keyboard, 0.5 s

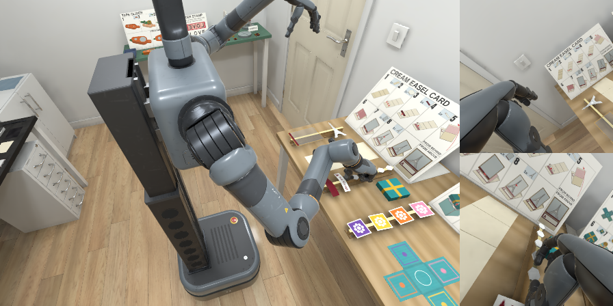R 440 751 549, 3 100 0, 100 -3 7, 14, tips 17 25 107, 26 66 108, 6 44 75, -13 41 67. L 256 331 954, 0 100 0, -97 0 -26, 96, tips 17 13 122, 29 -106 123, 6 -107 125, -18 -107 121. Base. Camera 778, -6 72 69, 100 8 0

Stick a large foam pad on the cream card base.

R> f1 x6 thumb 1 5 1 index 0 -4 0
